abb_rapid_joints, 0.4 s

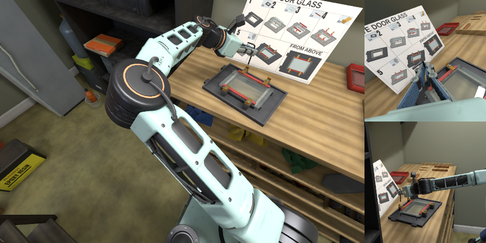R joints -86 63 -75 88 -5 44 82, 621 212 1024, 69 -59 -42, -65 -76 0, 4. Torso joints 271. Base. Head 30 58. Camera -21 170 1392, 46 27 -85, 51 -86 0
MoveAbsJ [-85.9,62.9,-75.3,88.3,-4.7,44.0,81.7], vmax, fine, tool0;
g_MoveTo 4.3;
Set_torso [270.7];
Set_base [0.0,0.0,0.0];
Set_head [30.4,58.1];

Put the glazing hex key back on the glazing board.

MoveAbsJ [-85.9,62.9,-75.3,88.5,-4.7,43.9,81.7], vmax, fine, tool0;
g_MoveTo 0.0;
Set_base [0.1,-4.1,0.0];
